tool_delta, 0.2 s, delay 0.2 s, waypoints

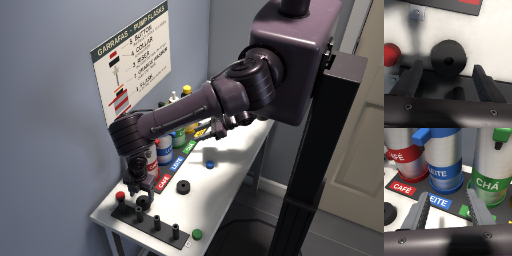R 22 966 1033, -87 49 1, 1 0 100, 50. L -189 1054 786, 0 100 0, 92 0 -38, 69. Base. Camera 1111, 0 67 74, 100 0 0

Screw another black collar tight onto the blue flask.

R500500500499500500500 L502499505 B500500500
